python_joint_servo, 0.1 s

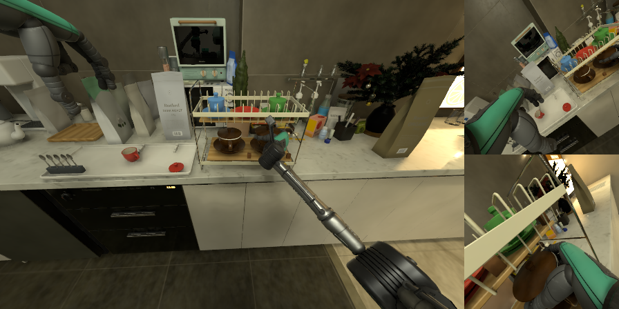R joints 45 17 -37 87 -28 -64 138, 719 -155 151, 90 29 -32, 33 -94 5, 95, tips 15 -10 123, 21 104 124, 3 97 126, -13 98 122, -28 98 105. L joints 112 70 -57 122 83 -99 48, 421 247 397, 17 1 -99, -99 0 -17, 76, tips 15 -1 125, 24 -92 125, 7 -92 125, -10 -40 66, -21 -39 60. Torso joints 259. Base. Head 0 30. Camera 140 0 468, 81 0 -59, 0 -100 0
right.servo_j([0.785, 0.299, -0.648, 1.521, -0.489, -1.118, 2.403])
right.gripper.move(0.095)
right.move_thumb(0.015, -0.010, 0.123)
right.move_index(0.021, 0.104, 0.124)
right.move_middle(0.003, 0.097, 0.126)
right.move_ring(-0.013, 0.098, 0.122)
right.move_little(-0.028, 0.098, 0.105)
left.servo_j([1.956, 1.219, -0.991, 2.134, 1.451, -1.723, 0.846])
left.gripper.move(0.076)
left.move_thumb(0.015, -0.001, 0.125)
left.move_index(0.024, -0.092, 0.125)
left.move_middle(0.007, -0.092, 0.125)
left.move_ring(-0.010, -0.040, 0.066)
left.move_little(-0.021, -0.039, 0.060)
torso.move(0.259)
base.move(0.000, 0.000, 0.000)
head.move(0.001, 0.519)

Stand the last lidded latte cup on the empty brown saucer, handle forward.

right.servo_j([0.805, 0.309, -0.641, 1.445, -0.456, -1.016, 2.401])
right.gripper.move(0.080)
right.move_thumb(0.014, 0.014, 0.125)
right.move_index(0.019, 0.077, 0.128)
right.move_middle(0.006, 0.079, 0.126)
left.servo_j([1.956, 1.221, -0.990, 2.137, 1.452, -1.722, 0.848])
left.gripper.move(0.077)
left.move_thumb(0.015, -0.001, 0.124)
left.move_middle(0.006, -0.092, 0.125)
left.move_ring(-0.010, -0.040, 0.065)
left.move_little(-0.021, -0.039, 0.059)
torso.move(0.260)
head.move(0.002, 0.521)
